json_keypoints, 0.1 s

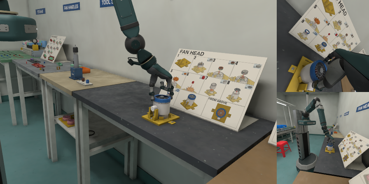R 632 -99 93, 2 -20 -98, 100 8 0, 44, tips 14 6 124, 15 86 125, 6 45 63. Base. Camera 321 -860 343, 26 93 -27, 97 -26 4
{"arm": {"points": [630.5, -75.2, 210.4, 600.6, -101.2, 92.7, 664.4, -96.2, 92.8], "thumb": [13.5, 6.2, 124.4], "index": [15.2, 85.8, 125.1], "middle": [6.4, 44.6, 62.7]}, "base": [0.0, 0.0, 0.000]}

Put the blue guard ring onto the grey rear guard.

{"arm": {"points": [628.4, -110.8, 211.9, 608.6, -92.9, 92.4, 654.7, -108.5, 92.3], "thumb": [15.7, 19.9, 123.4], "index": [16.2, 72.3, 124.4], "middle": [6.4, 44.1, 63.4]}}
